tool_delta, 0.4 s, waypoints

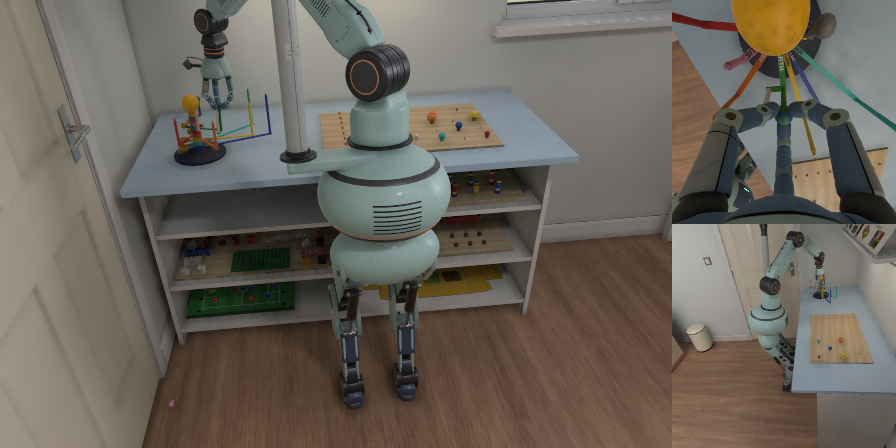R -394 580 1620, -8 100 1, 65 5 75, 14, tips 0 -14 146, 13 7 145, -14 8 145. Base. Camera 1536, -3 54 84, 100 5 0

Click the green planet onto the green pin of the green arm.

R505496494495492500486t500519489i478487484m524484483
